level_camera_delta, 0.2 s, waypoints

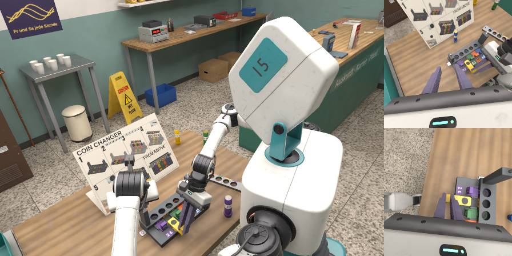R -83 824 634, -32 90 -30, -70 -1 72, 13. L -216 636 577, -18 84 52, 94 0 33, 44. Base. Camera 878, -3 53 85, 100 6 0

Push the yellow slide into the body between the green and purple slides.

R500502500500500500487 L500500500 B500500500
